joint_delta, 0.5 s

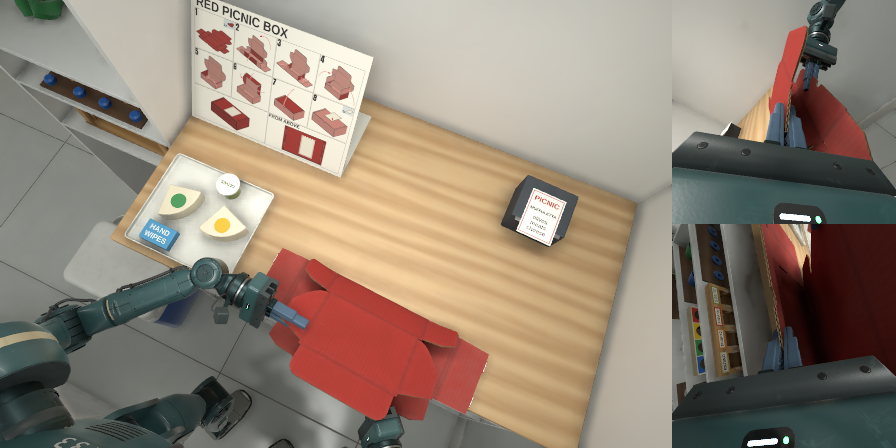R joints -2 41 -25 104 99 -34 -144, 419 -125 20, 46 82 -35, 41 15 90, 3. L joints -3 24 -18 108 100 -50 -137, 398 41 93, 32 -94 -8, -51 -9 -86, 3. Torso joints 487. Base. Camera 376 -84 967, 23 25 -94, 73 -68 0

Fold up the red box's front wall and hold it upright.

R479478526485545487413497 L505509489496479498509497 B500500500
